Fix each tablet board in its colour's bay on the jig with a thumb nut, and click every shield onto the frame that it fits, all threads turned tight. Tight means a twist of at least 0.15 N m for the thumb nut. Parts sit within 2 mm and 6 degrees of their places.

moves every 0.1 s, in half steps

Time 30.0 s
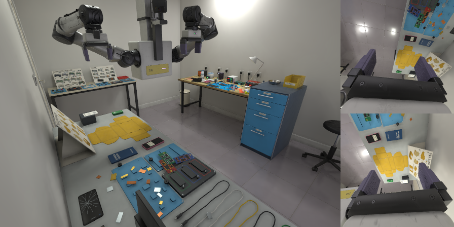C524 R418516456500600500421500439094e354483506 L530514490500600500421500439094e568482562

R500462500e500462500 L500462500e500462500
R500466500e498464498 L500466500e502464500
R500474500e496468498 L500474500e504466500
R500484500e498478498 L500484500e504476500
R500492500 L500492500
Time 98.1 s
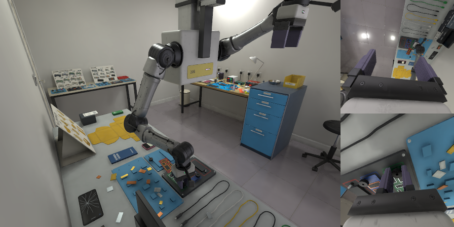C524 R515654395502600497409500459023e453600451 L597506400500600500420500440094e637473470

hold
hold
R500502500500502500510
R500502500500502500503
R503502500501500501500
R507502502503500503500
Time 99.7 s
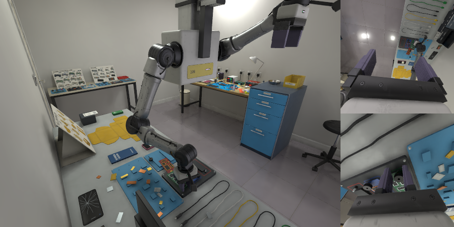C524 R516654393500600500408499460027e457601447 L597506399500600500420500440094e637473470

R479502551
R480502528
R493500490
R509500455
R521498449
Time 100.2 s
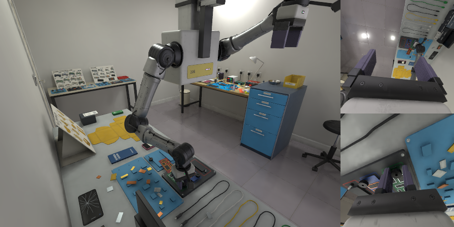C524 R515654393500600500408500460027e454600450 L598506400500600500420500440094e637473470

R522498471
R508498509
R489502546
R478502552
R478502529
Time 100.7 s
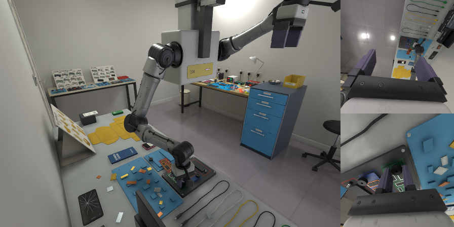C524 R514654398500600500408500460026e454600451 L597506400500600500420500440094e637473470

R493502490
R509500452
R522498448
R522498471
R508498511
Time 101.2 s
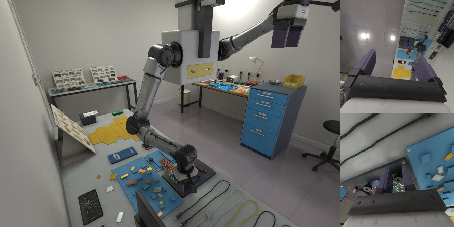C524 R517654391500600500408500460026e457600447 L597506399500600500420500440094e637473470

R491502548
R479502551
R480502528
R492502489
R508500453
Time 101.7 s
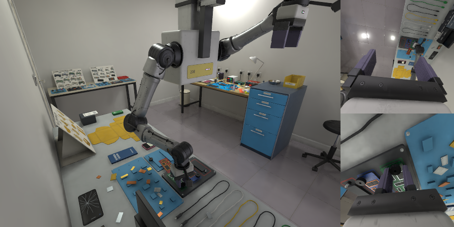C524 R514654396500600500409500460026e453600451 L597506400500600500420500440094e637473470

R521498449
R522498471
R510498510
R489500546
R479502553
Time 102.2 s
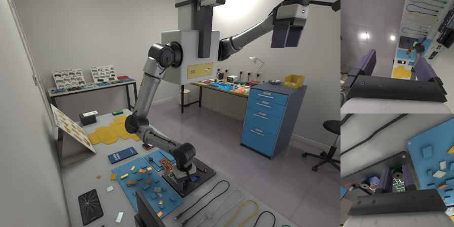C524 R515654396500600500408499460026e455600449 L597506399500600500420500440094e637473470

R478502529
R492502489
R511500454
R521498449
R522498471
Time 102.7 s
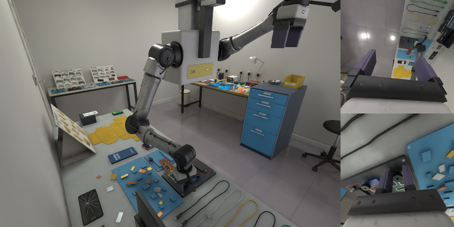C524 R516654391500600500408500460026e456600447 L598506400500600500420500440094e637473470

R508498509
R489502546
R478502552
R478502529
R492500489
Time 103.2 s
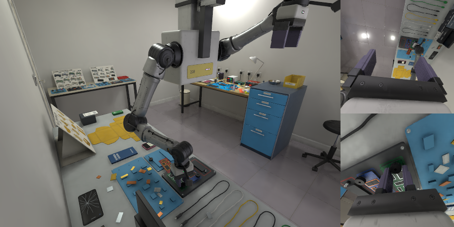C524 R513655398500600500408500460026e452600452 L597506400500600500420500440094e637473470

R511498451
R522498448
R522498471
R508500511
R491502548
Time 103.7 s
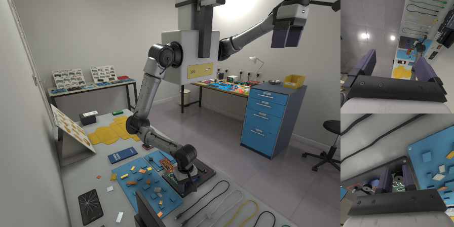C524 R516654392499600500408499460026e457600447 L597506399500600500420500440094e637473470

R479502551
R478502529
R492500489
R511500454
R521498447
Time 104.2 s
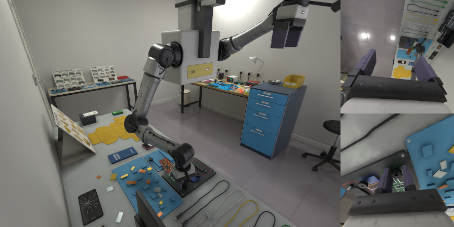C524 R515655393500600500408500460026e454600449 L598506400500600500420500440094e637473470

R522498471
R508500511
R491502548
R478502552
R477502533
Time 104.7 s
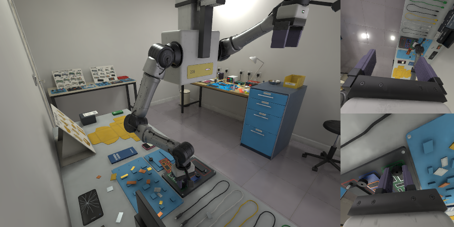C524 R514655397500600500408499460026e454600451 L597506400500600500420500440094e637473470

R492502494
R511500454
R521498447
R523496467
R513498499
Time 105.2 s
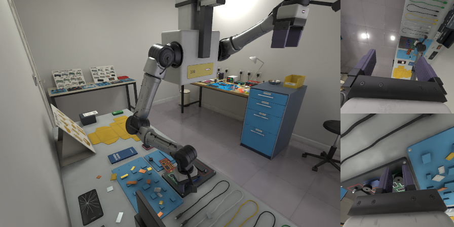C524 R517654391500600500408500460026e457600446 L597506400500600500420500440094e637473470

R499502525
R492502530
R491502520
R496502507
hold
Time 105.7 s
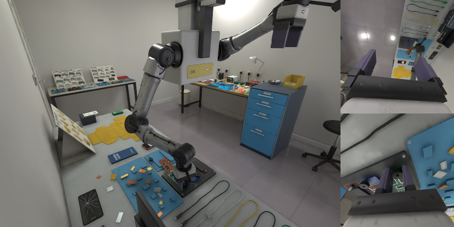C524 R515655394500600500408500460026e455600449 L597506400500600500420500440094e637473470

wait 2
R499500499500500500503
hold
R500500500500492500500
R500500500500454500500
R500500500500420500500
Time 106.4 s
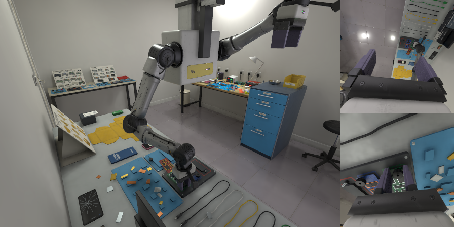C524 R515655394500600500419500441029e453599447 L598506400500600500420500440094e637473470

R497500497500438500500
R500500500500474500500
hold
R501500501500500500484
hold
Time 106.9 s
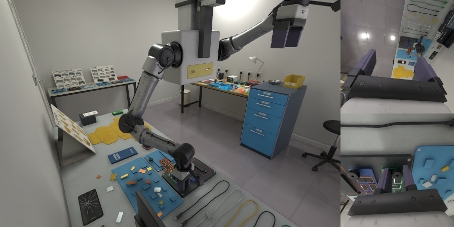C524 R515655394500600499432499426029e450596442 L597506400500600500420500440094e637473470

hold
hold
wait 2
R500500500500502500500
R500500500500516500500
R500500500500532500500
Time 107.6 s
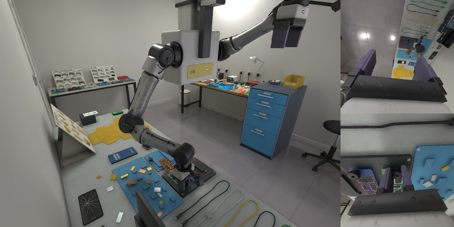C524 R515655394500600500429500429022e450596443 L597506400500600500420500440094e637473470

R500500500500542500500
R500500500500544500500e522518532
R500500500500544500500
R500500500500542500500
R500500500500542500500
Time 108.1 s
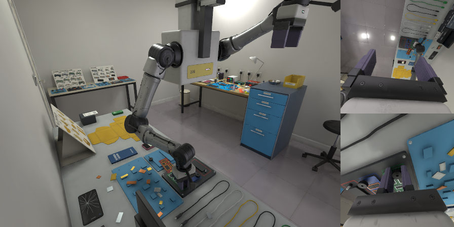C524 R515655394500600500409500459022e455600449 L597506400500600500420500440094e637473470

R500500500500544500500
R500500500500544500500
R500500500500544500500
R500500500500542500500
R500500500500544500500
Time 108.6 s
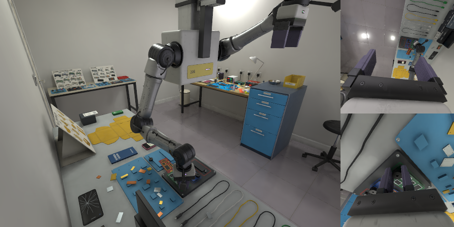C524 R515655394500600500400500495022e461603455 L597506400500600500420500440094e637473470

R500500500499544499500
R499500501500544500500
R500500500500544500500
R500500500500544500500
R500500500500544500500
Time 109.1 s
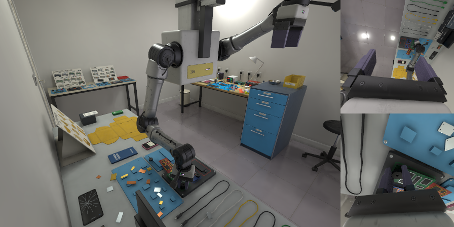C524 R515655394500600500405500533023e468606461 L598506400500600500420500440094e637473470

R500500500500542500500
R500500500500542500500
R500500500500544500500
R500500500500544500500
R499500499500542500500
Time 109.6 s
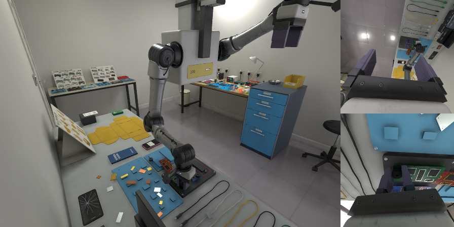C524 R515655394500600500424500565023e476608467 L598506400500600500420500440094e637473470

R499502499500542500500
R500502500499538501500
R500502500499524501500
hold
hold
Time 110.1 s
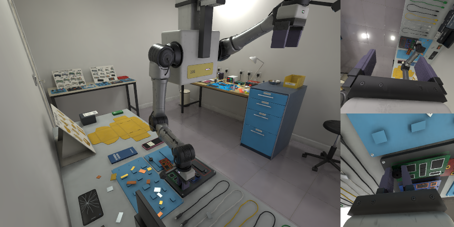C524 R515654394500600500443500582022e482609470 L597506400500600500420500440094e637473470

hold
R500502500501516499500
R500502500501530499500
R500502500500538500500
R500502500500538500500
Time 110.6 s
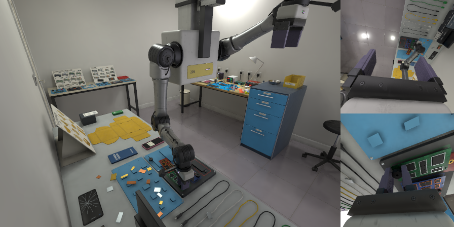C524 R515655394500600500457500590023e486609471 L597506400500600500420500440094e637473470

R500502500500538500500
R500502500500536500500e525500509
R500500500500524500500
R500500500500512500500
hold
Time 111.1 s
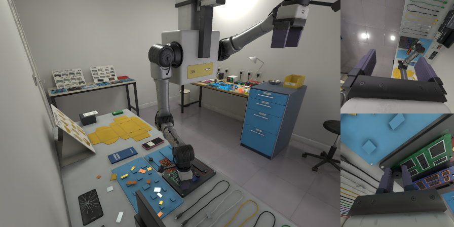C524 R515655394500600500479500598023e491609473 L597506400500600500420500440094e637473470

hold
hold
R500500500500518500500
R499500501500534500500
R499500501500540500500
